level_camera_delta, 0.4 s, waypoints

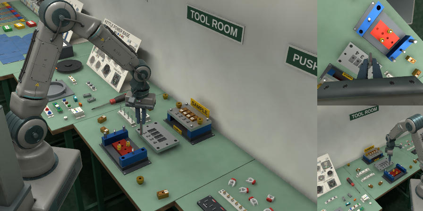R -71 804 1161, 0 100 1, -98 0 20, 11. Base. Camera 943, 0 53 85, 100 0 0

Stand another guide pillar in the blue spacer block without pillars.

R508505422499500499489 B500500500
